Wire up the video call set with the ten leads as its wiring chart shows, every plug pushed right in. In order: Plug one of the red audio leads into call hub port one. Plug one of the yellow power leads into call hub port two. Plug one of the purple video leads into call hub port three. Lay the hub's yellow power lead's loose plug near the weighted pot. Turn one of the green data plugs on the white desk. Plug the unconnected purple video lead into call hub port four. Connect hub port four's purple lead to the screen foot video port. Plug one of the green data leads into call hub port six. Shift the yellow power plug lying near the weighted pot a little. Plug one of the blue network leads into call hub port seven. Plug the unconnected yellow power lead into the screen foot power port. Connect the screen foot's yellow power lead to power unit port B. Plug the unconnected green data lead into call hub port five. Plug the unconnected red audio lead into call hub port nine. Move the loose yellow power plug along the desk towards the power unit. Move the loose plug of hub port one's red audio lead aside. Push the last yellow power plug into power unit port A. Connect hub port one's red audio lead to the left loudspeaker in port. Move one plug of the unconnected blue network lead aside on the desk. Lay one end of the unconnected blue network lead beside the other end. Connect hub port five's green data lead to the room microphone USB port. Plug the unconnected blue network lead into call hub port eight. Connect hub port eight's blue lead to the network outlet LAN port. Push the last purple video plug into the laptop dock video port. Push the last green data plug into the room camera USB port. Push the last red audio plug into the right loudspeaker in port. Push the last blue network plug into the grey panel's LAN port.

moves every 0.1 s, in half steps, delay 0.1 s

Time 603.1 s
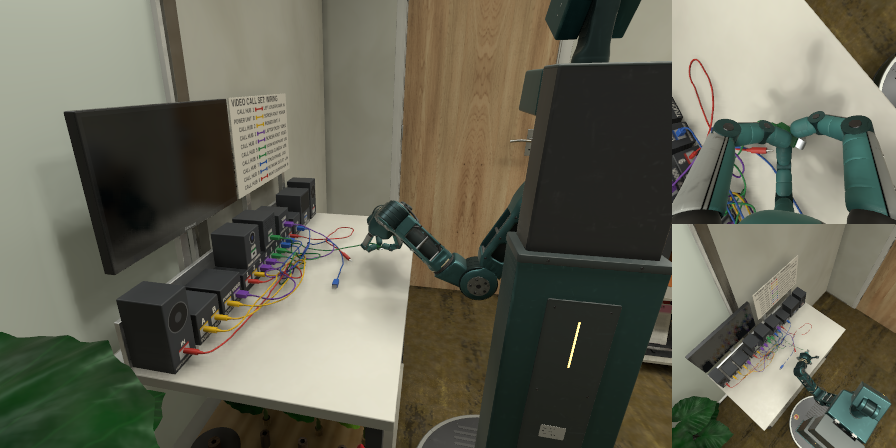C521 R533622521496586551506552415008t500500629i515509635m483510637e589618462

hold
R500500500
hold
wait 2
B498500500
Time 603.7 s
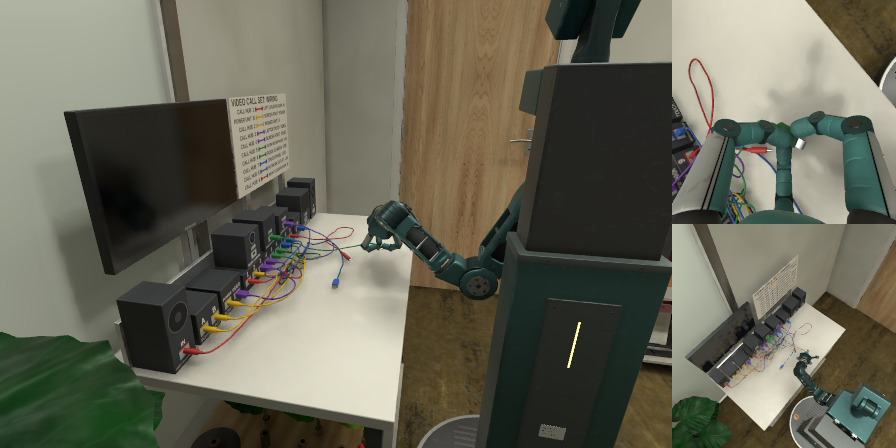C521 R533622521496586551506552415008t500500629i515509635m483510637e589618462

B489500500
B477500500
B465500500
R499498493501500498500 B455500500
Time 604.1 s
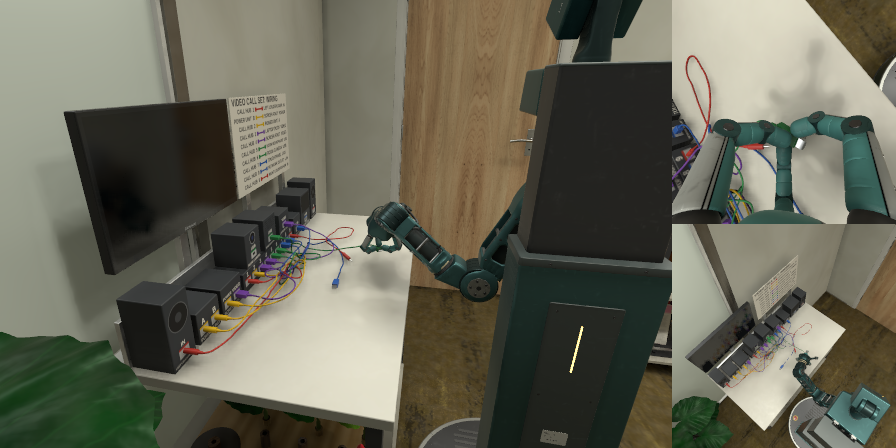C521 R532622517496586551506551414008t500500629i515509635m483510637e588618457

B446500500
R499498497 B440500499
B437500499
B437500500
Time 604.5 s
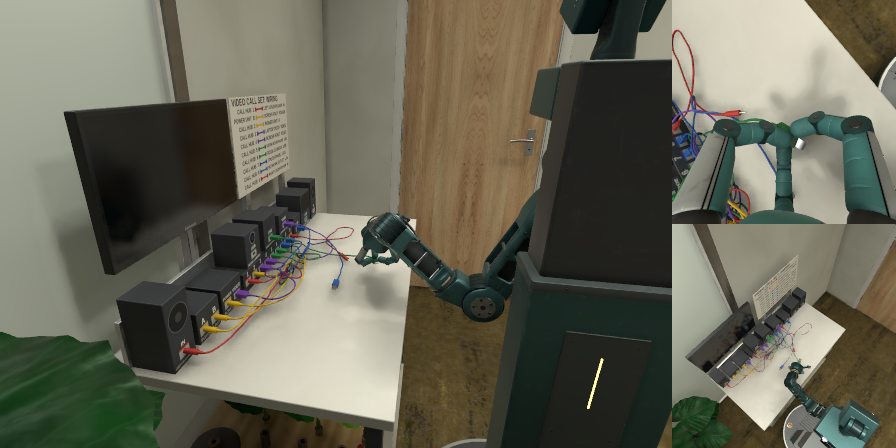C521 R527622494496586551506551414008t500500629i515509635m483510637e582618435

B440500500
B445500500
B452500499
B462500499
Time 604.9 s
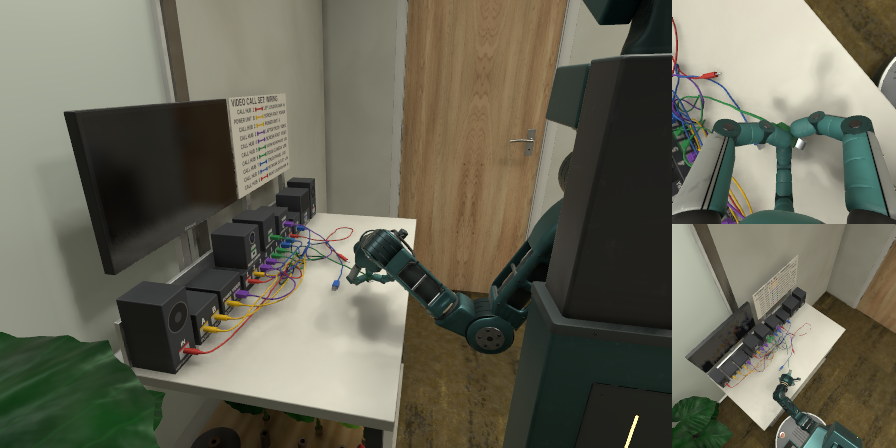C521 R520621468496586552506552415008t500500629i515509635m483510637e576618409

B473500500
B486500500
hold
R502502505
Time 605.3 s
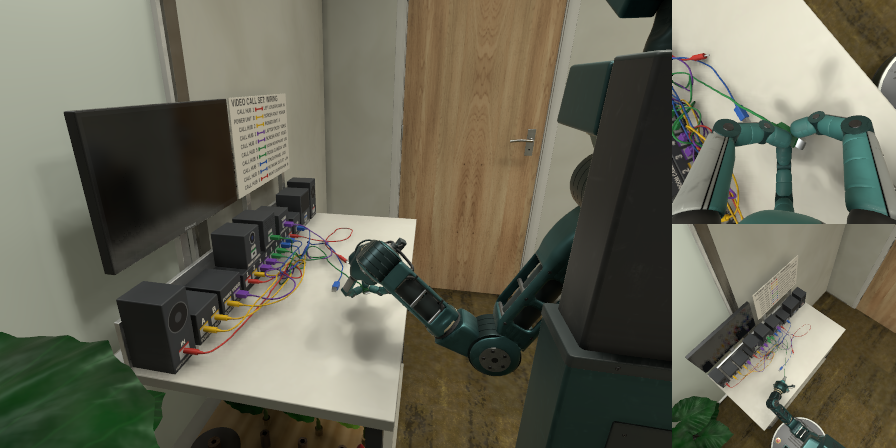C521 R518621455497586552506552415008t500500629i515509635m483510637e574618397

hold
hold
hold
hold
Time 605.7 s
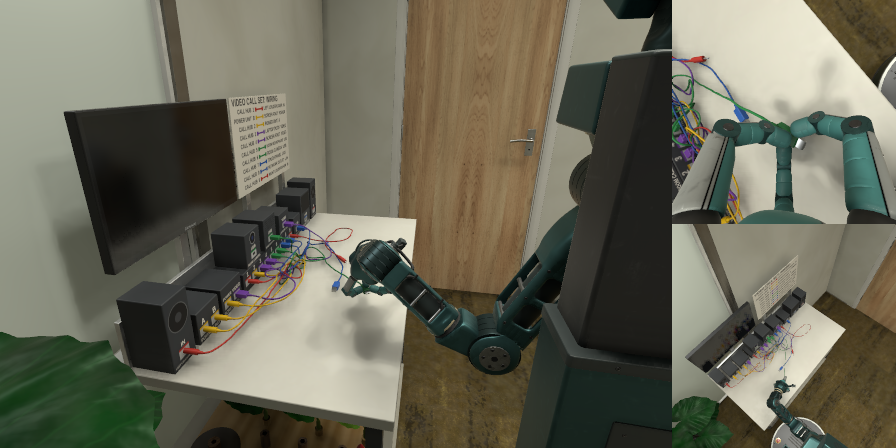C521 R518622456496586551506551414008t500500629i515509635m483510637e574618397

hold
hold
R497502501500508500500
R494504504500516500500
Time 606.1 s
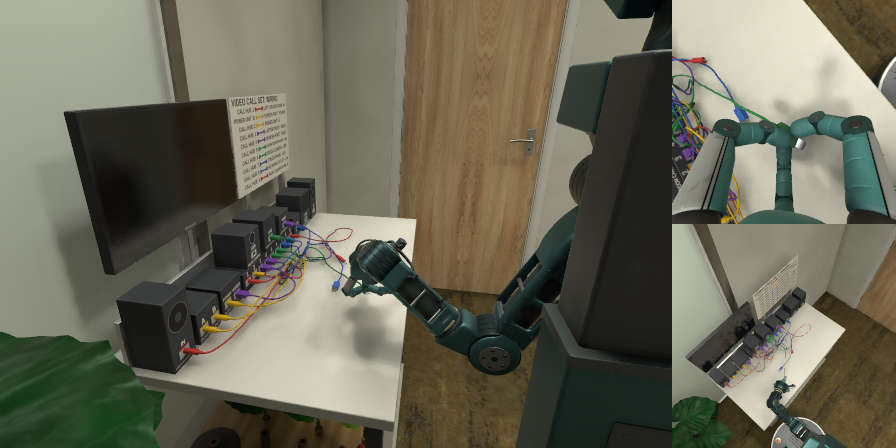C521 R518622456496586551506551414008t500500629i515509635m483510637e574618397

R491508509500528500500
R486512513500540500500
R484514514500548500500
R484516514500550500500
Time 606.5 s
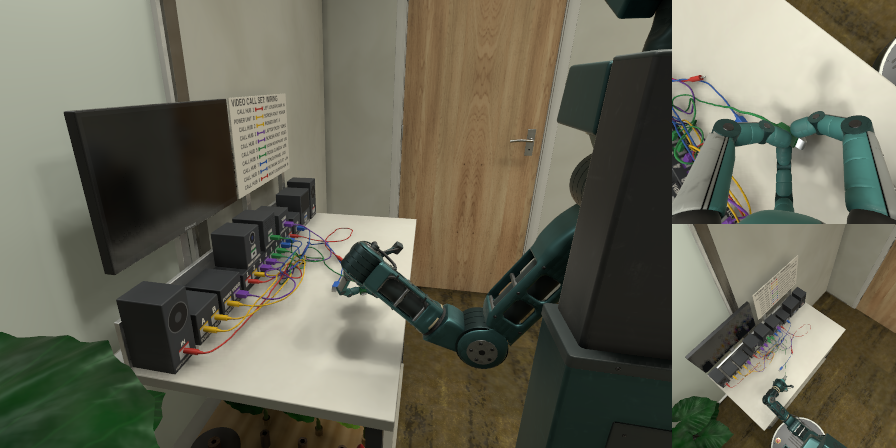C521 R516624458507586551488551415008t500500629i515509635m483510637e566614399

R485518512500544500500
R488520510500534500500
R495526506500520500500
R498530504500508500500
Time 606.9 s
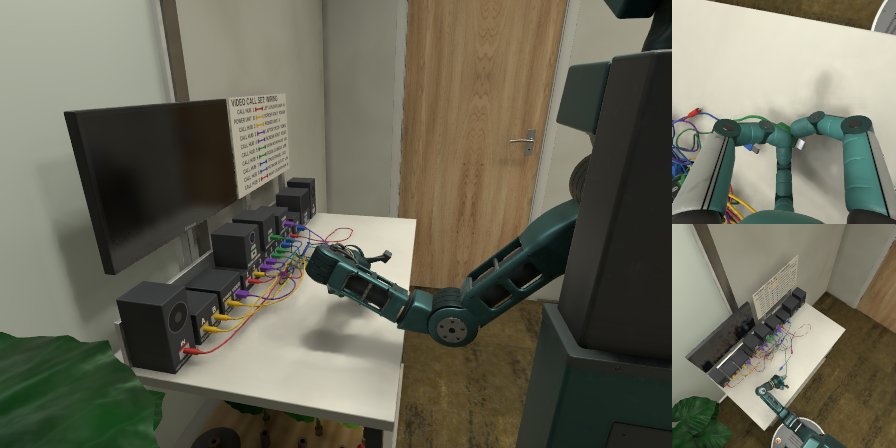C521 R513628460523586546462552424008t500500629i515509635m483510637e554606403

R500524500
R500514500499500502500
R500508500
hold
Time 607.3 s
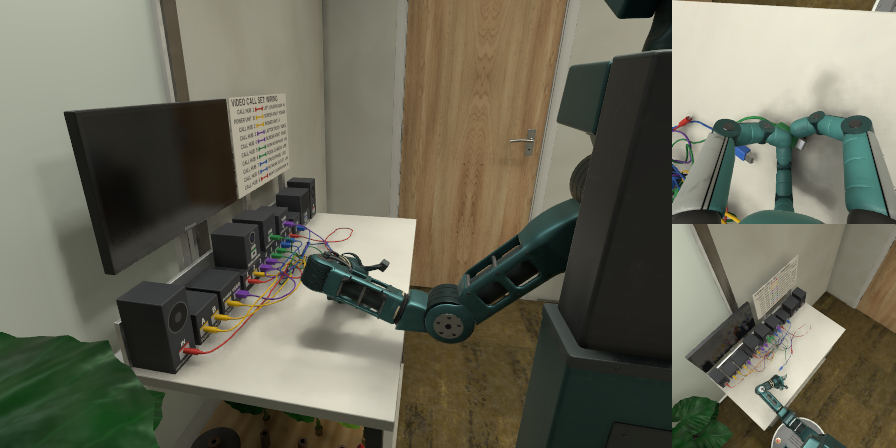C521 R513633461525586545458552425008t500500629i515509635m483510637e554605403

hold
hold
hold
Rt500498501i487492490m515491488
Rt500489504i494497495m508496493
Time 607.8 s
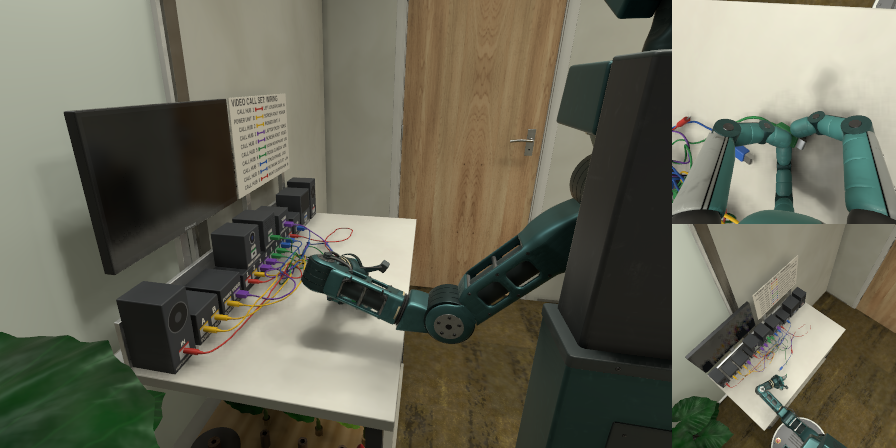C521 R513633461524586545458551425008t500499629i515509635m483510637e554605403

Rt500479507i504502500m498501498
Rt500479506i507504501m495503500
Ri508504502m494504501
Ri505503501
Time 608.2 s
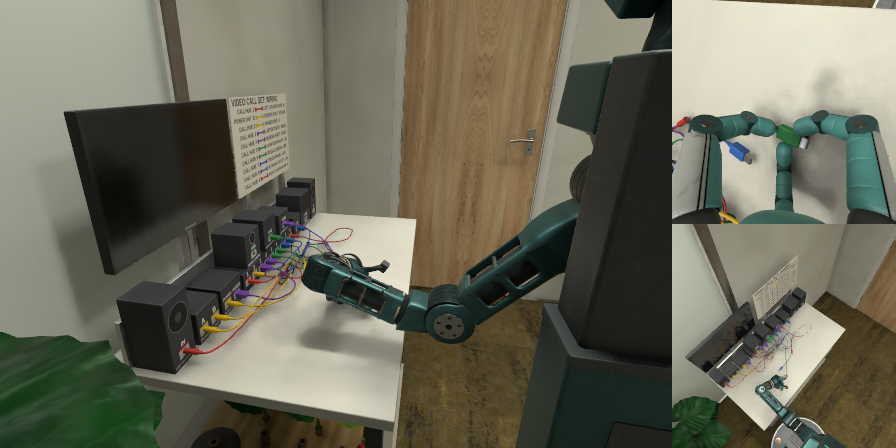C521 R513633461524586545458551425028t500478636i519511636m481511636e554605403

Ri502501500m498501500
hold
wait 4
R501494498
R501486498
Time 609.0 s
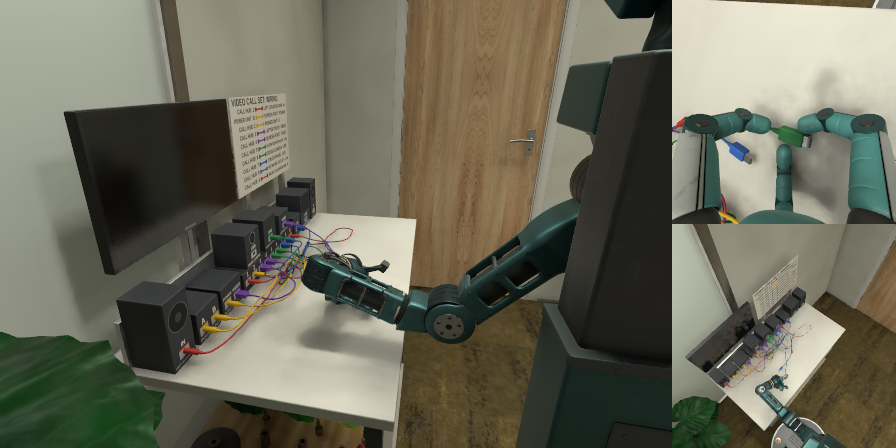C521 R513633461524586545458551425034t500475636i522513636m478513636e554605403

R498476495
R492466489
R490462484
R490468484
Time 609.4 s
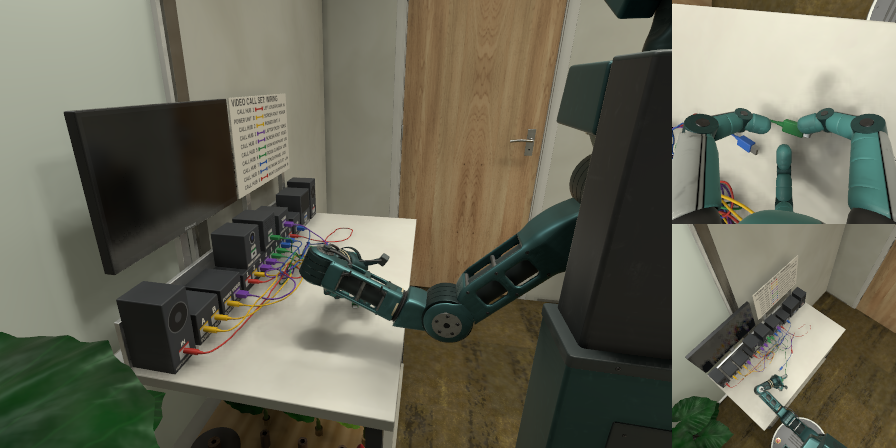C521 R512627459524586545458551425034t500475636i522513636m478513636e553604403

R493482487
R498492495
hold
hold
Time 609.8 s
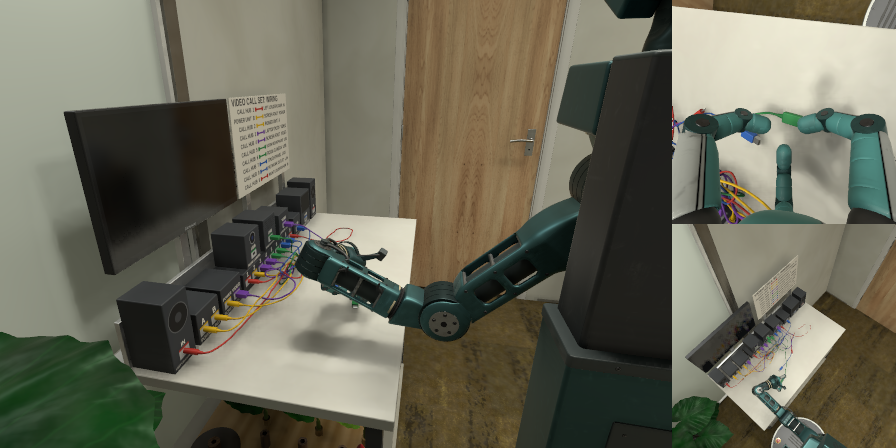C521 R511624457524586545458551425034t500475636i522513636m478513636e551603402

hold
B503500500
B510500500
B520500500
B531500500
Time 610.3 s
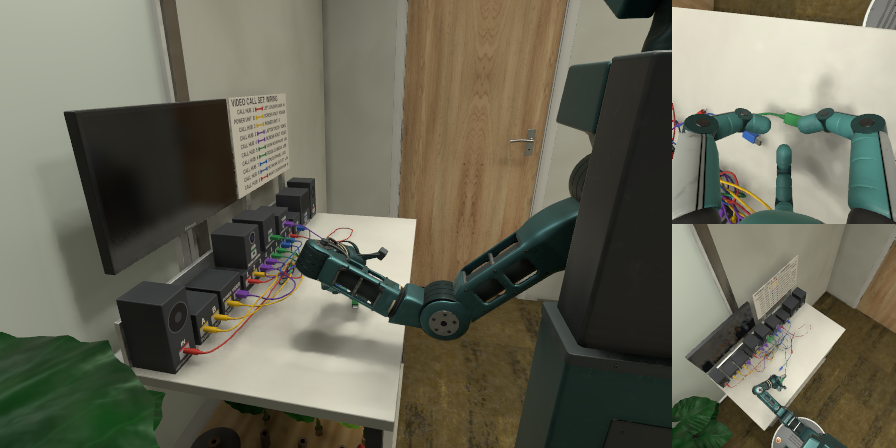C521 R511623458525586545458552425034t500475636i522513636m478513636e551603404

B542500500
B550500501
B556500501
B561500501
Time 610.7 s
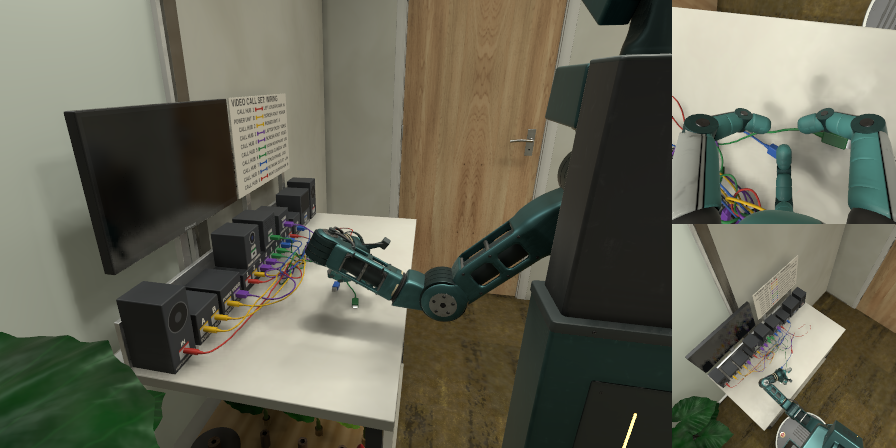C521 R515624475524586545459552425034t500475636i522513636m478513636e555603421

B565500500
B566500500
B565500501
B563500501
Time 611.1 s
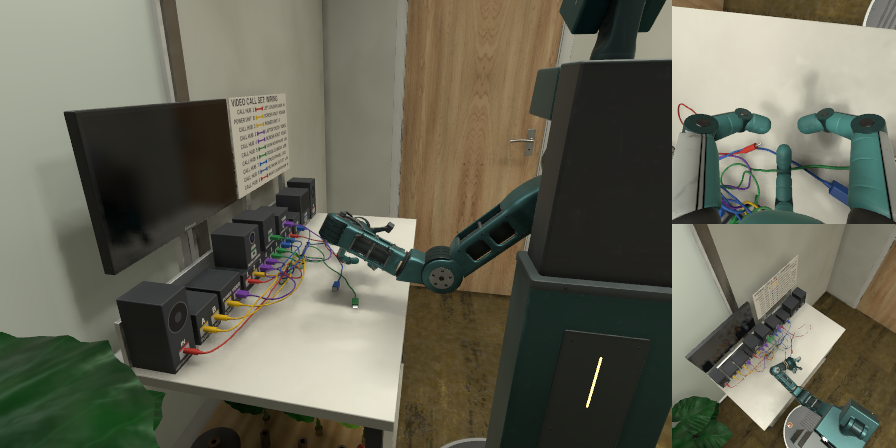C521 R522624502524586545459551425034t500475636i522513636m478513636e561603448

R499500497 B559500501
B553500500
B545500500
B535500500
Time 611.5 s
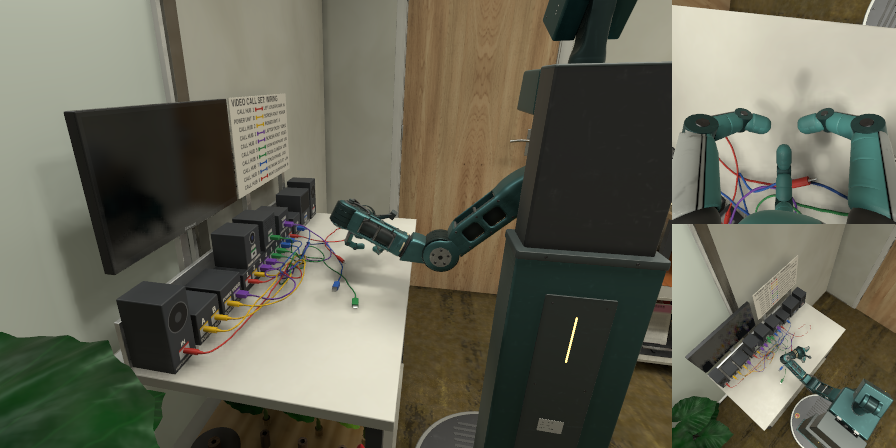C521 R528624528524586545459551425034t500475636i522513636m478513636e567603473

B525500500
B514500500
hold
hold
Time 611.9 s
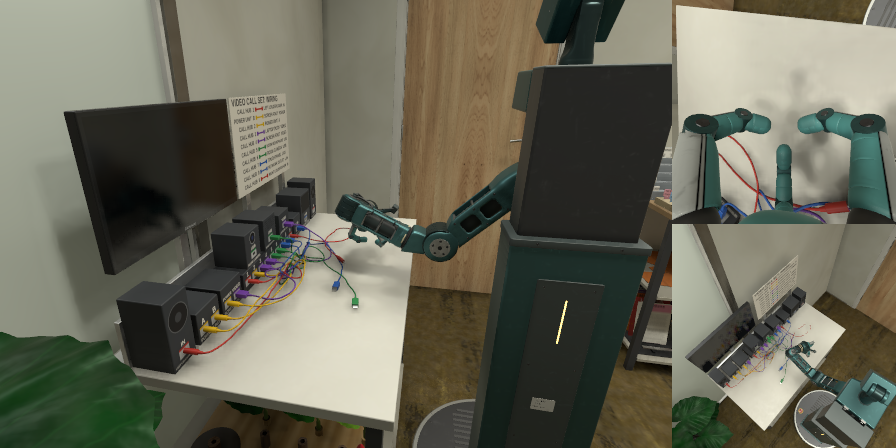C521 R530624539524586545459551425034t500475636i522513636m478513636e570603484

R500496496501500507500t500502500i499499500m501499500 B500500500
R500494496502500519500t500506500i496498500m504498500
R504492493501500534500
R505488487501500546500t500504500i496498500m504498500
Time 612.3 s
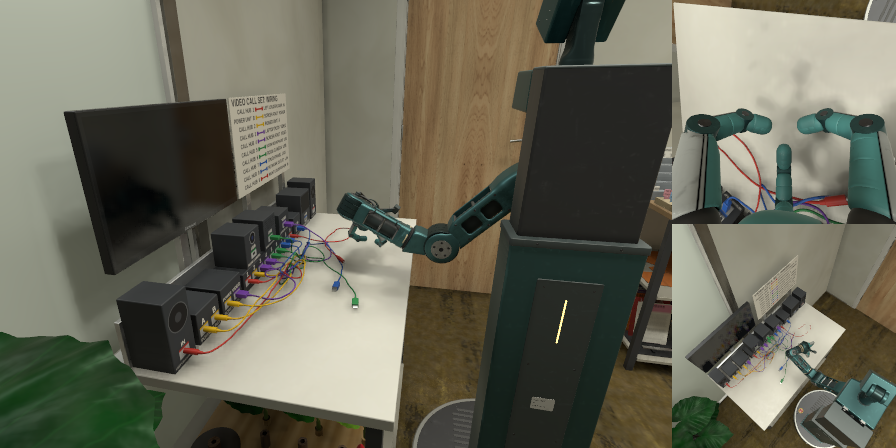C521 R530623539518587546455549425031t500477636i521512636m479512636e571604484

R502488483501502550500t500500499i497499499m503499499
R499490479500502554500t500507495i489494493m511494493
R499494479497502555500t500500499i498499499m502499499
R499496479495502554500t500506497i491495495m509495495
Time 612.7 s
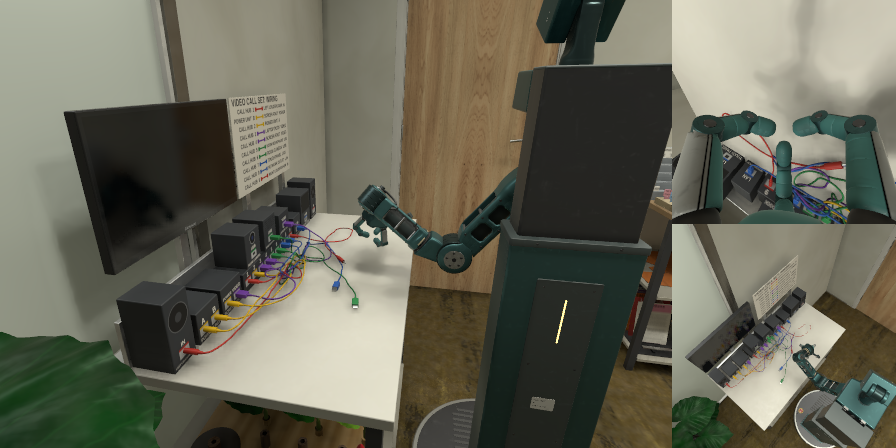C521 R529621535485587546440529426019t500482635i515509634m485509634e581611482

R500496478492504552500t500497503i504502504m496502504
R498498474487506552500
R497500471484506553500
R498502470483508552500
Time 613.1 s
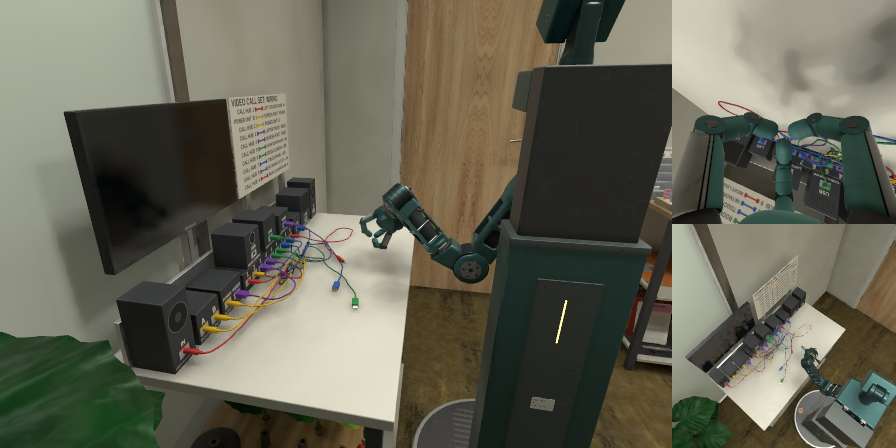C521 R528620530453577542432498427016t500483636i514508635m486508635e592618480

R496500469477510549500
R494496468474510547500
R494492468470512545500
R494490468467512544500
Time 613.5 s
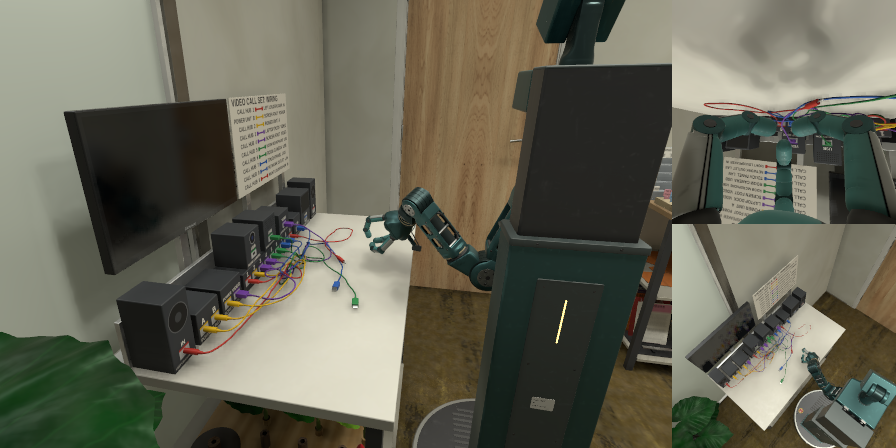C521 R526619523429560536435461435021t500481636i516509636m484509636e602622477

R494488468465514538500
R494486468464514535500
R492482467463514533500
R494482468460514529500
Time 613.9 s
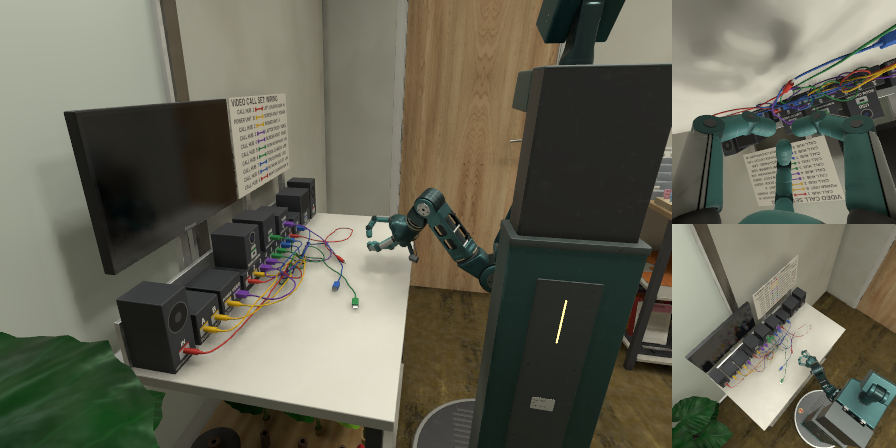C521 R524616515416545531446428456021t500481636i516509636m484509636e608623476

R492484467457516527500
R492488467456516525500
R492492467455516522500
R492494467452516520500
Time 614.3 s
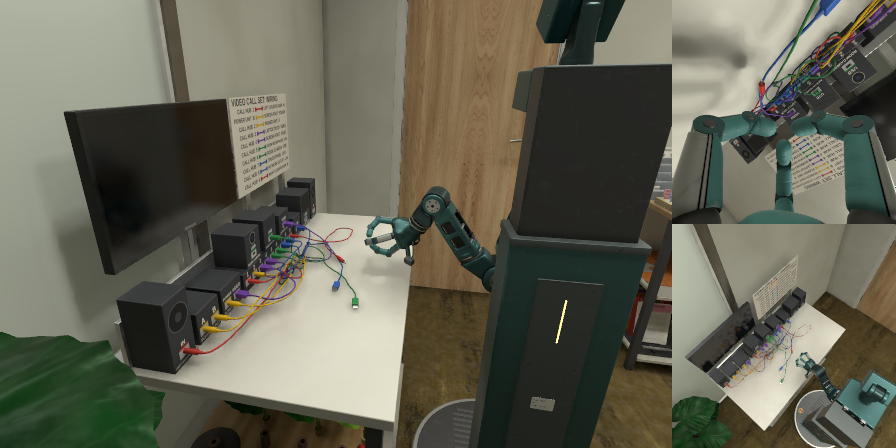C521 R522612508411536529460409489021t500481636i516509636m484509636e610624476

R492498467451516517500
R492504467451516513500
R492508467450516510500
R492512467449516508500
